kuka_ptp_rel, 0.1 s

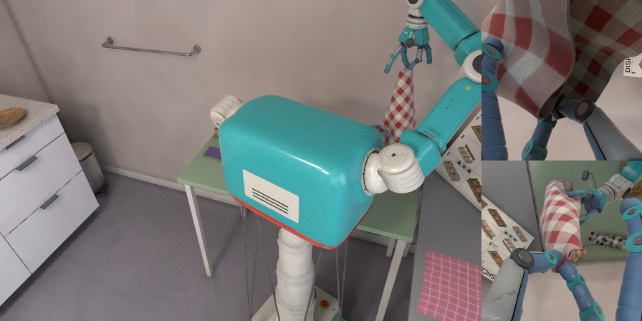R joints 113 42 -63 73 113 -115 7, 447 -121 557, -1 0 -100, 55 83 -1, 0, tips 0 -8 121, 75 0 122, 0 3 119, -75 0 122. L joints 14 -8 -27 82 138 -31 -97, 469 -86 283, 50 -72 49, -22 -65 -72, 0, tips 0 -2 123, 75 0 122, 0 -8 126, -75 0 121. Torso joints 545. Base. Camera -696 -468 1095, 55 55 -62, 65 -75 -9

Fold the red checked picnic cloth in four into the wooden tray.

L: GRIP(0.3)
